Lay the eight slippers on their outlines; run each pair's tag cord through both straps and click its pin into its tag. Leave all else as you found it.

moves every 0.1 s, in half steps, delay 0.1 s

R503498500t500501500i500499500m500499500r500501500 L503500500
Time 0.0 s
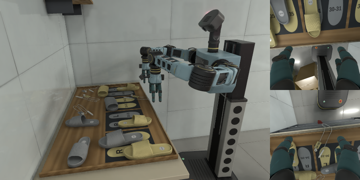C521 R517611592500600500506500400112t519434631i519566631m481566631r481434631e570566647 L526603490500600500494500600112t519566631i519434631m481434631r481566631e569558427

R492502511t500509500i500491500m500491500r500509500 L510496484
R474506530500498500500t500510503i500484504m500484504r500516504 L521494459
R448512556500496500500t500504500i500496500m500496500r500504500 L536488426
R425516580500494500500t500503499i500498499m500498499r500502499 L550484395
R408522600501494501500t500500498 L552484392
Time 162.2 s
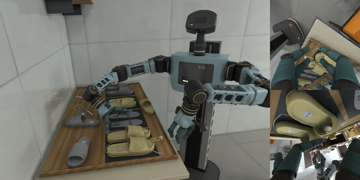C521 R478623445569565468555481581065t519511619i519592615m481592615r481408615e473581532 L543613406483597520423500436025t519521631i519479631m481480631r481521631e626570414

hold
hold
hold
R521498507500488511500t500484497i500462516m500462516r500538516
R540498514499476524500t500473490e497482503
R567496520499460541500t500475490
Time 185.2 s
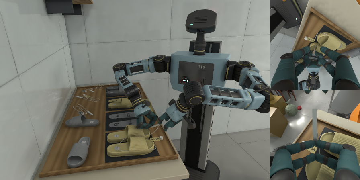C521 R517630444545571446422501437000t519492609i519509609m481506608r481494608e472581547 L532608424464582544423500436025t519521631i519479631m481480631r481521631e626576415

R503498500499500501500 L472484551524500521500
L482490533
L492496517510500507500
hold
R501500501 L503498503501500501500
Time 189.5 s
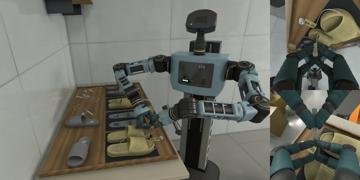C521 R517630444545571445423500436002t519491609i519510609m481507609r481492608e472581547 L522615437450562560423500436003t519510630i519491631m481496630r481505630e625589418

Rt500491500i500509500m500511500
hold
hold
hold
hold
Rr500499501
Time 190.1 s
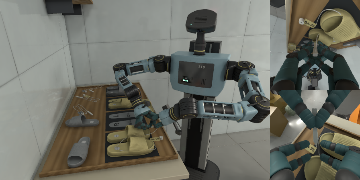C521 R517630444545571445423500436022t519481609i519519609m481519609r481481609e472581547 L522615437450562560423500436003t519510630i519491631m481496630r481505630e625589418

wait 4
R504498501 Li500535475
hold
hold
hold
R486500520 L506494497499500499500
R469496540503500503500 L508490497494500497500
R453474563516500513500 L510490504486500489500
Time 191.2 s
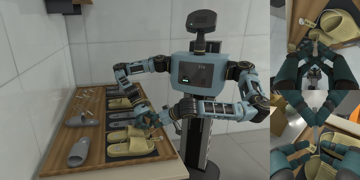C521 R516630445545571445423500437022t519481609i519519609m481519609r481481609e472580548 L523614437450562560423500436003t519510630i519491631m481496630r481505630e625589418

R447446574531498525500 L510494518476500479500
R446414578549498539500 L507502532463500469500
R444392577560500550500 L506508542453500460500
R446382576567500554500 L506512548446500455500
R447382571564502554500 L506512551443500453500
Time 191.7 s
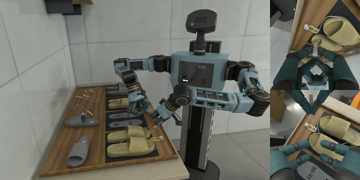C521 R505616461527591468423500436022t519481609i519519609m481519609r481481609e472573554 L524615442464582544423500436003t519510630i519491631m481496630r481505630e622581417

R458400560556502546500 L506514551443500453500
R469422546543500536500 L506512551444500454500
R483452528527500524500 L506510542451500461500
L506508534463500469500
L505504521479500482500
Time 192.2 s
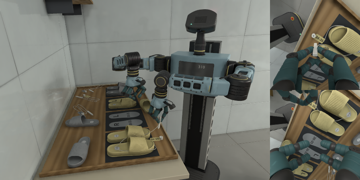C521 R496600472501600498423500436022t519481609i519519609m481519609r481481609e471567542 L526618451494600507423500436003t519510630i519491631m481496630r481505630e604567424

hold
hold
hold
hold
hold
hold
